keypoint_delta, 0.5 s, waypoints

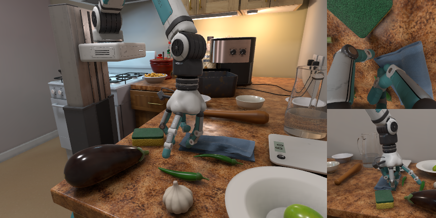R 53 259 489, -4 100 -6, 98 3 -17, 24, tips 0 -35 146, -20 7 93, 7 10 147, -8 10 147, -111 -36 130. Camera 285, -1 31 95, 100 3 0

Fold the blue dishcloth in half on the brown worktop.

R492434508506500500497500501t500500500i500500500m500500500r500500500l499500499
